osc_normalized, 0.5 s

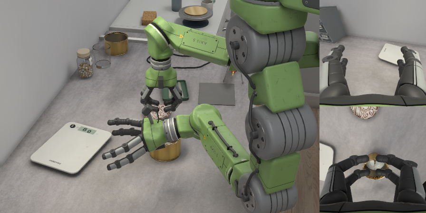R 505 -25 875, 0 0 -100, -80 -60 0, 13, tips 18 -15 130, 18 14 130, -18 14 131, -18 -14 131. L 478 224 907, 76 59 -26, 61 -79 0, 126, tips 18 74 147, 18 -74 147, -18 -74 147, -18 74 147. Camera -293 976 1711, 53 -65 -54, -79 -62 -2

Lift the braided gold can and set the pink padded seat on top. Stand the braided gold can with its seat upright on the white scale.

[0.452, -0.459, -0.035, -0.001, -0.005, 0.292, 0.80, 0.000, 0.000, 0.000, 0.000, 0.000, 0.000, 0.000, 0.000, 0.000, 0.000, 0.000, 0.000, -0.075, -0.698, -0.089, 0.006, -0.002, -0.416, -1.00, 0.000, 0.000, 0.000, 0.000, 0.000, 0.000, 0.000, 0.000, 0.000, 0.000, 0.000, 0.000]
